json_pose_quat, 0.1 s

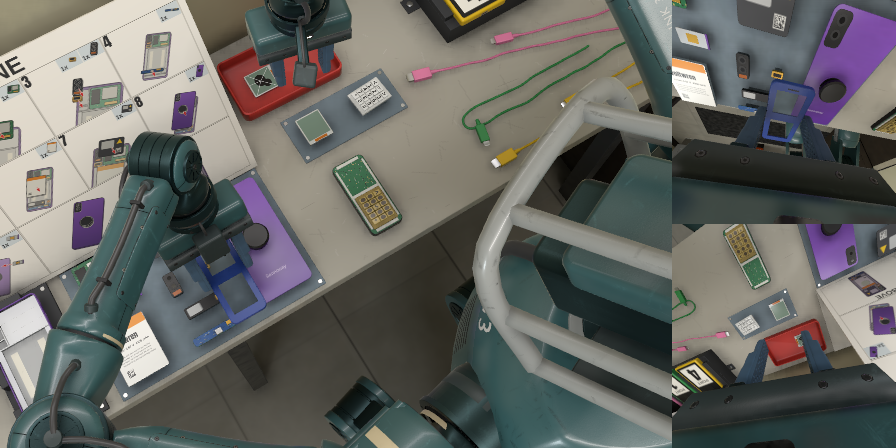R 496 -38 165, 0 0 -100, 40 92 0, 47. L 395 190 69, -34 5 -94, -19 -98 1, 49. Base. Camera 92 280 1059, 24 -22 -94, -68 -73 0
{"right": {"position": [0.496, -0.038, 0.165], "rotation": [0.002, 0.202, 0.979, 0.000], "gripper": 0.047}, "left": {"position": [0.395, 0.190, 0.069], "rotation": [0.011, -0.980, 0.095, 0.174], "gripper": 0.049}, "base": [0.000, 0.000, 0.000]}

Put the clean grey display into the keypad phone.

{"right": {"position": [0.483, -0.038, 0.138], "rotation": [0.002, 0.103, 0.995, 0.000]}, "left": {"rotation": [0.011, -0.980, 0.096, 0.173], "gripper": 0.040}}
